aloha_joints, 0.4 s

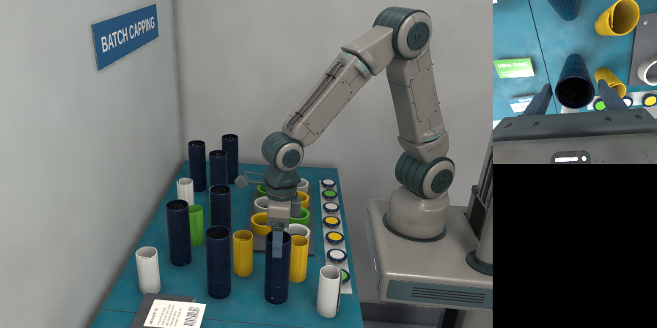R joints -32 17 1 119 0 45 33, 412 226 165, 0 0 -100, 0 -100 0, 76. Torso joints 488. Base. Camera 369 1061 756, 13 -89 -43, -99 -14 0
[-0.557, 0.293, 0.016, 2.070, -0.006, 0.780, 0.577, 0.69, 0.488, 0.000, 0.000, 0.000]

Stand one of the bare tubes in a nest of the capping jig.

[-0.557, 0.307, 0.016, 2.077, -0.007, 0.759, 0.578, 0.48, 0.488, 0.000, 0.000, 0.000]
